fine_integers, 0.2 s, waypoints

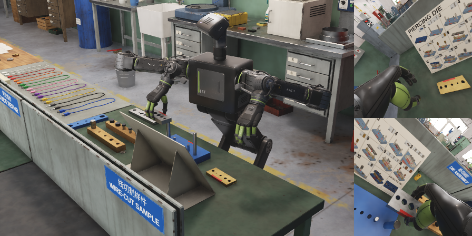R 395 -84 173, 0 0 -100, 97 -23 0, 50, tips 14 14 125, 23 79 125, 5 79 125, -10 43 56, -22 42 51. L 437 397 209, -1 0 -100, -100 -1 1, 33, tips 15 -23 124, 23 -70 126, 6 -70 125, -10 -40 66, -21 -39 59. Base. Camera 1695 1117 939, -70 -59 -41, -63 77 -3
39491,-8441,17314,-24637,-19482,7,4956,1368,1432,12472,2296,7884,12522,536,7892,12528,-1043,4297,5584,-2196,4152,5066,43660,39675,20877,22240,-22118,-51,3271,1466,-2268,12397,2341,-7045,12557,595,-7033,12519,-983,-3978,6606,-2138,-3865,5944,0,0,0

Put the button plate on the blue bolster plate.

37689,789,17022,-24560,-19458,-48,3465,1696,5440,11275,2150,5763,12051,516,5755,11839,-1018,4239,5607,-2140,4107,5151,43632,39677,20921,22197,-22108,33,3262,1453,-2278,12397,2435,-6996,12460,592,-7018,12482,-985,-3981,6622,-2100,-3890,5876,73,1,0
